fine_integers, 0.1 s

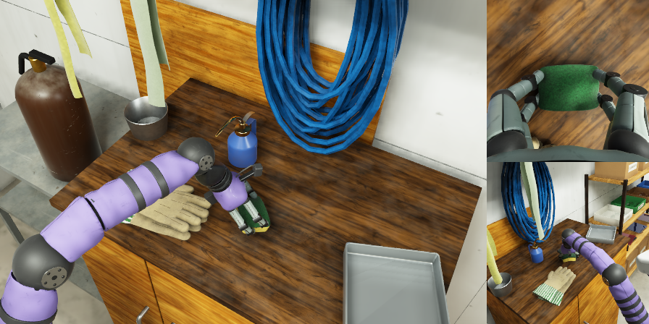R 686 -196 1240, 35 -32 -88, -67 -74 1, 71, tips 18 -43 147, 18 44 146, -18 44 147, -18 -43 147. Camera 100 -536 2119, 59 36 -72, 52 -85 -1
68632,-19569,124022,26911,-10381,6704,7103,1822,-4291,14683,1842,4412,14582,-1842,4431,14654,-1842,-4313,14656

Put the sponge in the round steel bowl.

67969,-23033,123784,26946,-10399,6727,6766,1814,-4144,14708,1842,4212,14682,-1842,3750,14664,-1842,-3806,14621
